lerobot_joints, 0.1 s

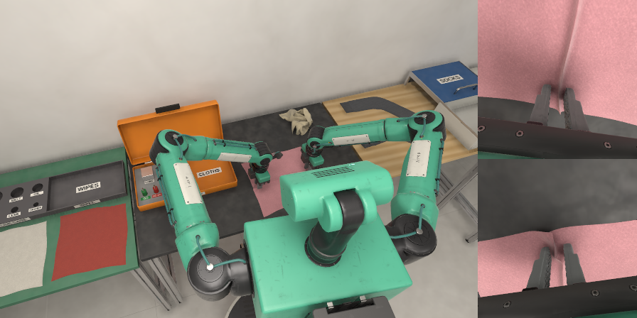R joints 97 38 -124 100 -89 60 -40, 575 -217 13, 0 0 -100, -98 -18 0, 18. L joints 95 15 -120 97 91 -61 1, 536 19 13, 0 1 -100, -98 -18 0, 19. Torso joints 620. Base. Camera -169 224 1142, 60 -10 -79, -17 -98 0
{"right_j1.pos": 96.8, "right_j2.pos": 38.0, "right_j3.pos": -123.8, "right_j4.pos": 99.6, "right_j5.pos": -89.4, "right_j6.pos": 60.1, "right_j7.pos": -40.4, "right_grip.pos": 17, "left_j1.pos": 94.7, "left_j2.pos": 14.6, "left_j3.pos": -120.0, "left_j4.pos": 96.8, "left_j5.pos": 91.2, "left_j6.pos": -61.2, "left_j7.pos": 1.3, "left_grip.pos": 17, "t1.pos": 620.4, "forward.pos": 0.0, "left.pos": 0.0, "turn_left.pos": 0.0}

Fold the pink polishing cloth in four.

{"right_j1.pos": 96.6, "right_j2.pos": 38.2, "right_j3.pos": -123.9, "right_j4.pos": 99.4, "right_j5.pos": -89.6, "right_j6.pos": 59.9, "right_j7.pos": -40.6, "right_grip.pos": 11, "left_j1.pos": 94.3, "left_j2.pos": 14.3, "left_j3.pos": -120.0, "left_j4.pos": 96.3, "left_j5.pos": 91.1, "left_j6.pos": -61.1, "left_j7.pos": 1.2, "left_grip.pos": 11, "t1.pos": 619.8, "forward.pos": 0.0, "left.pos": -0.1, "turn_left.pos": 0.0}
